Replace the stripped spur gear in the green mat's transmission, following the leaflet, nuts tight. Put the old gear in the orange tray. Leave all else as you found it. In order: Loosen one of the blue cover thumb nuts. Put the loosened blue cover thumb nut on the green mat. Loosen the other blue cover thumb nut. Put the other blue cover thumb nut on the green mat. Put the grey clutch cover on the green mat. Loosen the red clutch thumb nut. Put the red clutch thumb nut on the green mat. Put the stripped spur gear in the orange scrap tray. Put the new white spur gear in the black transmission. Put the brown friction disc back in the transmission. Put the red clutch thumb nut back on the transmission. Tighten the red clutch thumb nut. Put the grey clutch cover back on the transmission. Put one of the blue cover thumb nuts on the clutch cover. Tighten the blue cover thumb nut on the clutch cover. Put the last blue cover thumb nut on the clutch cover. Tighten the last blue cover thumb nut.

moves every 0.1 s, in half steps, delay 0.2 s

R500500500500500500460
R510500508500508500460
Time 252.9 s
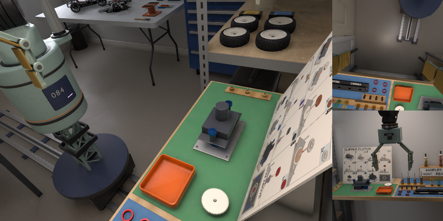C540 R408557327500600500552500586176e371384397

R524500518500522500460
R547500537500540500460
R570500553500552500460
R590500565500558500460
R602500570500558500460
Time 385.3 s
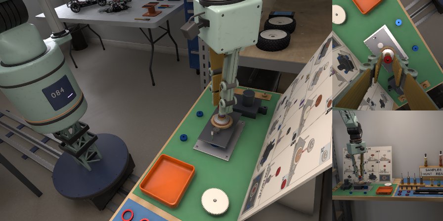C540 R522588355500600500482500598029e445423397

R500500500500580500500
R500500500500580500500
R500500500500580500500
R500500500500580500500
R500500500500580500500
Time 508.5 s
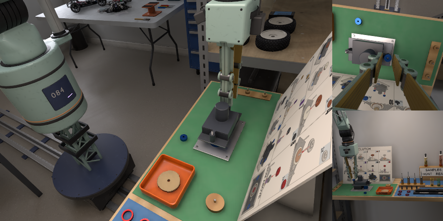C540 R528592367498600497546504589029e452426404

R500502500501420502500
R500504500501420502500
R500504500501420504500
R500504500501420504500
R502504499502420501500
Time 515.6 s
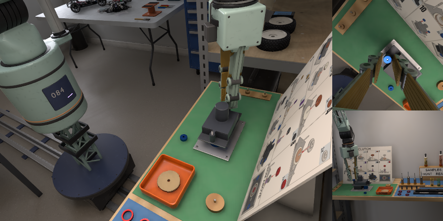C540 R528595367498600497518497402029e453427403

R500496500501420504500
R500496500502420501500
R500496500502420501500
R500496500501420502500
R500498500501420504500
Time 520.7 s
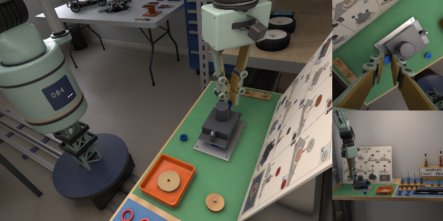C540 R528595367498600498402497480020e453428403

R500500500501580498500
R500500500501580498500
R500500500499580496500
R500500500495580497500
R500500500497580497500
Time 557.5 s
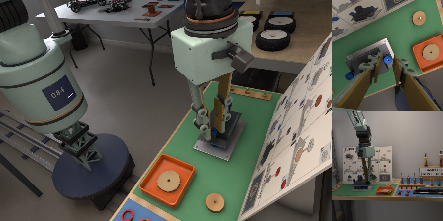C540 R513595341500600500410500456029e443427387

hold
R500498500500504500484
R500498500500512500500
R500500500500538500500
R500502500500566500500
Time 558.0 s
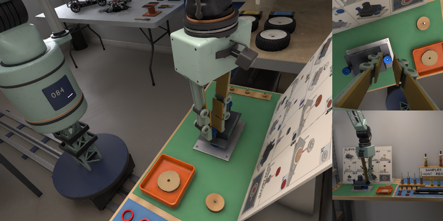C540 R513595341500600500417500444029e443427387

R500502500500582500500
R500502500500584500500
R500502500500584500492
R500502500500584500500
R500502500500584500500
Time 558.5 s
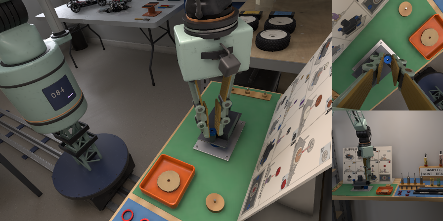C540 R513595341500600500400500496020e443427387

R500500500500584500500
R500500500500584500500
R500500500500584500500
R500500500500584500500
R500500500500584500500
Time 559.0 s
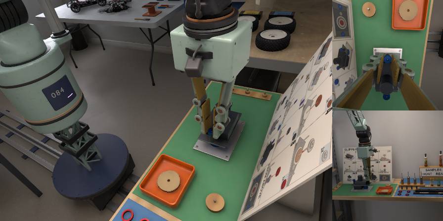C540 R513595341500600500425500567020e443427387

R500500500500584500500
R500500500500584500500
R500500500500584500500
R500502500500584500500
R500502500500584500500
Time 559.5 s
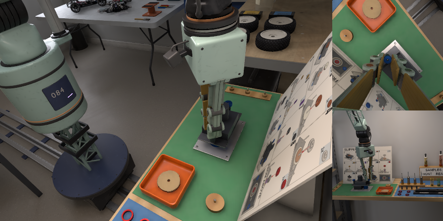C540 R513595341500600500492500600020e443427387

R500500500500584500500
R500500500500584500500
R500500500500584500500
R500500500500584500500
R500500500500584500500
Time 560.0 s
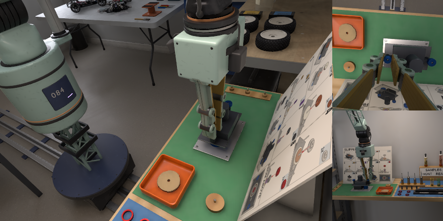C540 R513595341500600500563500577020e443427387

R500500500500584500500
R500500500500584500500
R500500500499584498500
R500502500499584498500
R500500500500584500500
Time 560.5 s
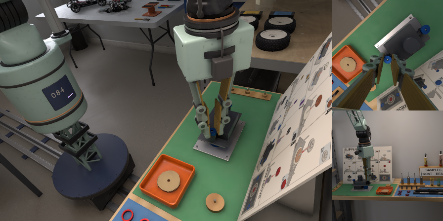C540 R513595341500600500599500512020e443427387

R500500500502584499500
R500500500502584499500
R500500500500584500500
R500500500500584500500
R500500500500584500500
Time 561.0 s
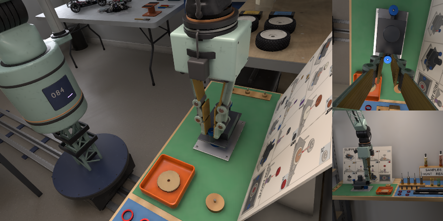C540 R513595341500600500584500446020e443427387

R500500500501584498500
R500500500500584500500
R500500500500584500500
R500500500500578500510
R500500500500552500509
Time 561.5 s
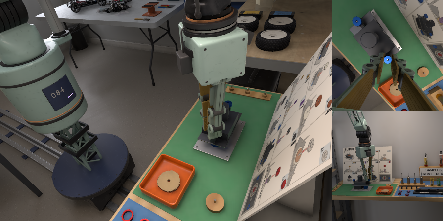C540 R513595341501600500524500403020e443427387

R500500500500524500500
hold
hold
hold
R500500500500500500500
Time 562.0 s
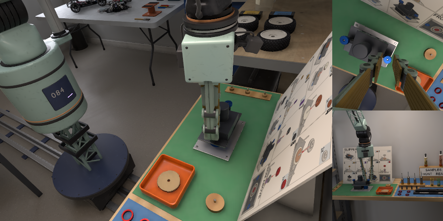C540 R513595341500600500476500403029e443427387

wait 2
R500500500500468500500
R500500500500434500500
R500500500500418500500
R500500500500420500500
R500500500500420500500
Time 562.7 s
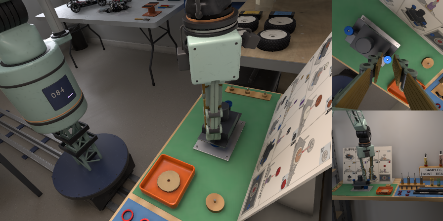C540 R513595341500600500506500400029e443427387

R500500500500420500500
R500500500500420500500
R500500500500420500500
R500500500500420500500
R500500500500420500500
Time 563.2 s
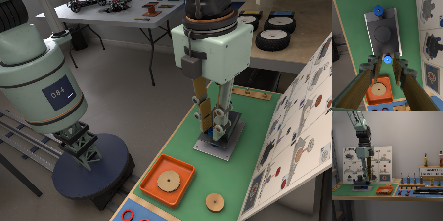C540 R513595341500600500571500429029e443427387

R500500500500420500500
R500500500500420500500
R500500500500420500500
R500500500500420500500
R500502500498420501500
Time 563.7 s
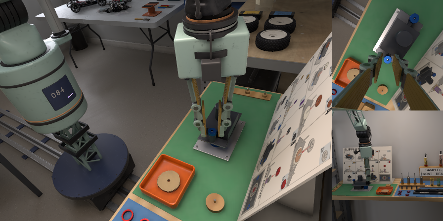C540 R513595341500600500599500487029e443427387

R500502500498420501500
R500500500500420500500
R500498500500420500500
R500500500500420500500
R500500500500420500500
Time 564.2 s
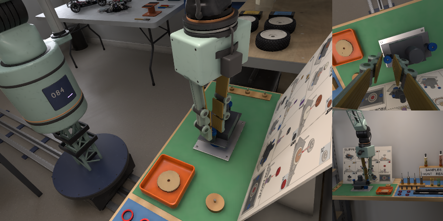C540 R513595341500600500578500563029e443427387

R499500498500420500500
R500500500500420500500
R501500502500420500500
R500500500500420500500
R500500500500420500500
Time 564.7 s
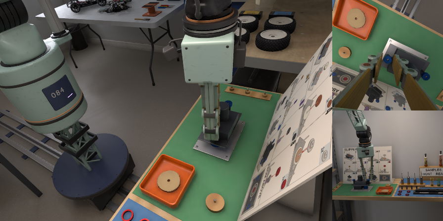C540 R513595341500600500516500599029e443427387

R500500500500420500500
R500500500498420501500
R500500500498420501500
R500500500500420500500
R500500500500420500500
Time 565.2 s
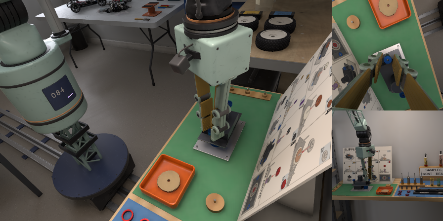C540 R513595341500600500446500584029e443427387

R500500500500420500500
R500500500500420500500
R500500500500420500500
R500500500500420500500
R500500500500420500500
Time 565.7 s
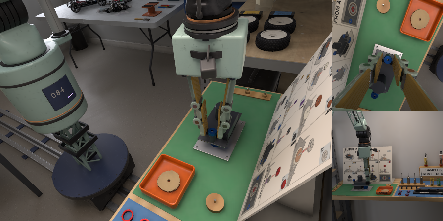C540 R513595341500600500404500527029e443427387

R500500500500420500500
R500500500500420500500
R500500500500424500500
R500500500500452500500
R500500500500482500500
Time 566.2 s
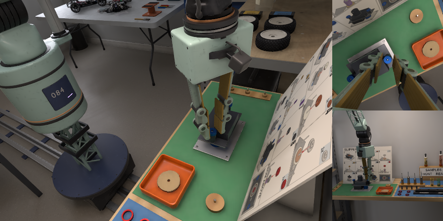C540 R513595341500600500410500456029e443427387

hold
hold
R500500500500502500484
hold
R500500500500500500500
hold
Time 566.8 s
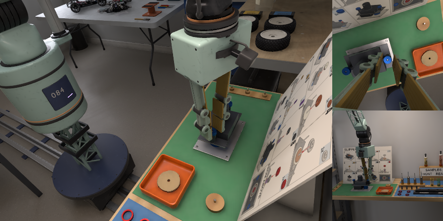C540 R513595341500600500417500444027e443427387

hold
R500500500500500500492
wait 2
R500500500500532500500
R500500500500566500500
R500500500500580500500
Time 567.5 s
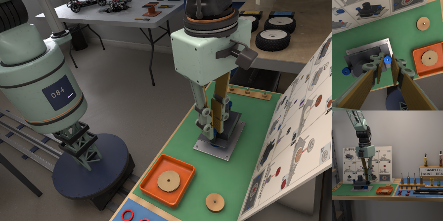C540 R513595341500600500417500445019e443427387

R500500500500580500500
R500500500500580500500
R500500500500582500500
R500500500500580500500
R500500500500580500500
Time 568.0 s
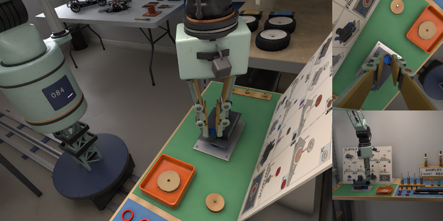C540 R513595341500600500401500514019e443427387

R500500500500580500500
R500500500500582500500
R500500500500582500500
R500500500500580500500
R500500500500580500500
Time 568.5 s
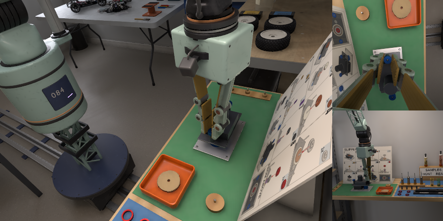C540 R513595341500600500436500577019e443427387

R500500500500580500500
R500500500500580500500
R500500500500580500500
R500500500500580500500
R500500500500580500500
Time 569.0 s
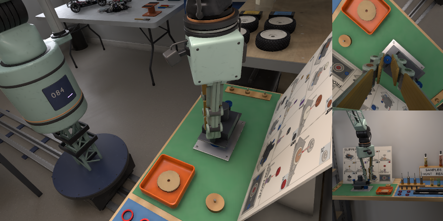C540 R513595341500600500503500600019e443427387

R500500500500580500500
R500500500500582500500
R500500500500582500500
R500500500500580500500
R500500500500580500500
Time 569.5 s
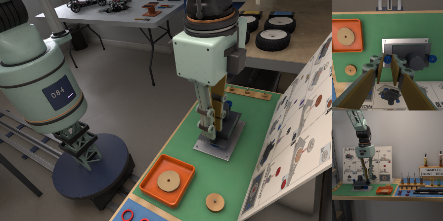C540 R513595341500600500570500572019e443427387

R499500498500582500500
R499500498500582500500
R499500498500582500500
R500500500500582500500
R500500500500582500500
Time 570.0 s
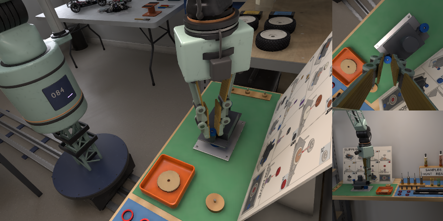C540 R513595341500600500599500515020e443427387

R500500500500584500500
R500500500500578500500
R500500500500550500500
hold
R500500500500504500500
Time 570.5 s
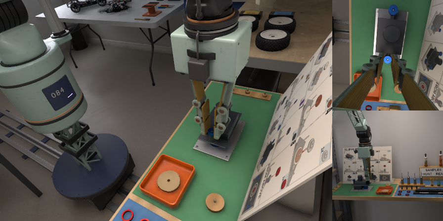C540 R513595341500600500584500446021e443427386

hold
hold
R500500500500500500512
hold
hold
hold
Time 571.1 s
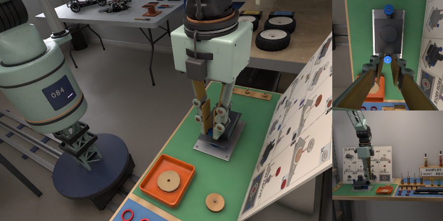C540 R513595341500600500579500439021e443427386

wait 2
R500488500
R499472502500496500540
R492448510500484500540
R483430521500470500540
R467418540500452500539
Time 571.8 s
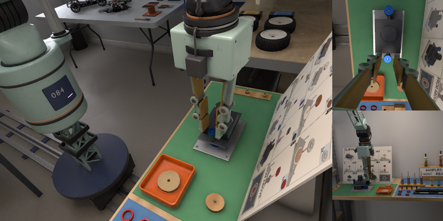C540 R513593341500600500580500439033e442426387

R454414558500440500500
R443420571501432502500
R436430577501432504500
R436452579501432504500
R438474579503434503500
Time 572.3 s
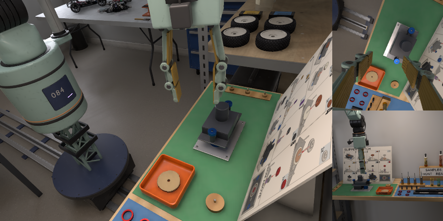C540 R505575351502600499596498473081e429408399

R444492569503440505500
R453498556503452505500
R468500542503472503500
R480500526503488503500
hold
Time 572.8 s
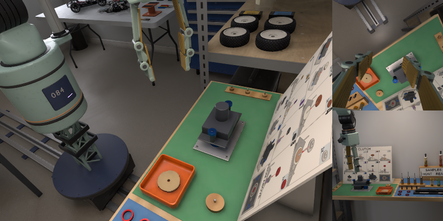C540 R489566371501600499594499533080e416396412

R499502502
hold
hold
hold
hold
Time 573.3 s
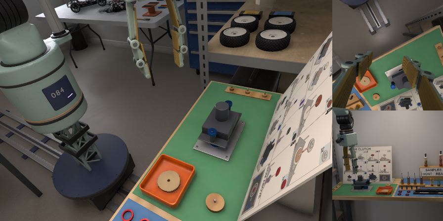C540 R486566374500600500592500538081e415395413

hold
hold
hold
hold
hold
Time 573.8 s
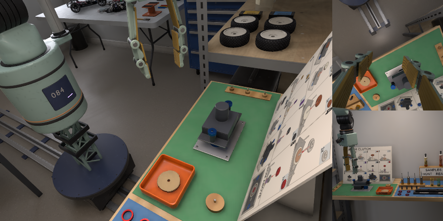C540 R486566374500600500592500538081e416395413

hold
hold
hold
hold
hold
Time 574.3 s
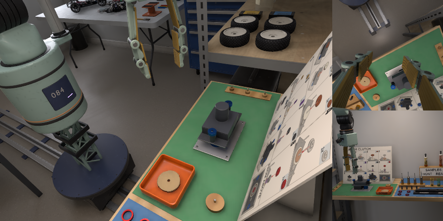C540 R486566374500600500592500538081e416395413

done
